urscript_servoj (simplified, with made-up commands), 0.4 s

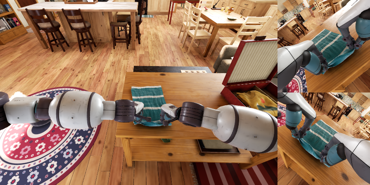R joints 70 59 -75 129 29 -66 66, 563 -150 841, -3 6 -100, 98 19 -2, 0, tips 22 49 154, 31 63 155, 7 62 154. L joints 91 40 -97 123 29 -72 84, 580 -1 840, -3 -6 -100, -98 21 2, 0, tips 22 -45 154, 31 -62 155, 7 -61 153. Torso joints 482. Base. Head 0 45. Camera 195 0 1448, 71 0 -71, 0 -100 0
right: servoj([1.2303, 1.0265, -1.3096, 2.2563, 0.5124, -1.1537, 1.1547])
right: rq_move(255)
right: set_thumb([0.022, 0.049, 0.154])
right: set_index([0.031, 0.063, 0.155])
right: set_middle([0.007, 0.062, 0.154])
left: servoj([1.5809, 0.6909, -1.6921, 2.1518, 0.4983, -1.2550, 1.4656])
left: rq_move(255)
left: set_thumb([0.022, -0.045, 0.154])
left: set_index([0.031, -0.062, 0.155])
left: set_middle([0.007, -0.061, 0.153])
set_torso([0.482])
set_base([0.000, 0.000, 0.0000])
set_head([-0.0017, 0.7853])

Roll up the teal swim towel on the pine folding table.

right: servoj([1.2876, 0.9908, -1.2967, 2.1677, 0.7523, -1.2014, 1.0930])
right: rq_move(254)
right: set_thumb([0.026, 0.086, 0.136])
right: set_index([0.028, 0.037, 0.143])
right: set_middle([0.007, 0.051, 0.148])
left: servoj([1.6143, 0.6788, -1.6700, 2.0787, 0.7298, -1.2296, 1.4144])
left: set_thumb([0.026, -0.082, 0.137])
left: set_index([0.028, -0.037, 0.142])
left: set_middle([0.007, -0.052, 0.148])
set_torso([0.484])
